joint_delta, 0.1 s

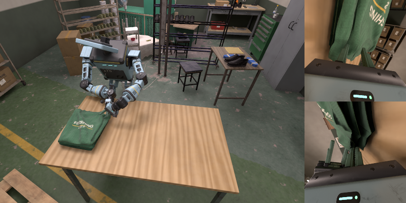R joints 93 -7 -80 73 -11 -74 -9, 658 127 53, 94 8 -32, -32 -1 -95, 3. L joints 121 28 -101 54 -32 53 10, 709 116 88, 19 -79 -59, 4 -59 81, 38. Torso joints 337. Base. Camera 1582 641 1045, -75 -10 -65, -14 99 1

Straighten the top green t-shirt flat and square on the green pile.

R500500500500500500500501 L547483444522442485557500 B500500500
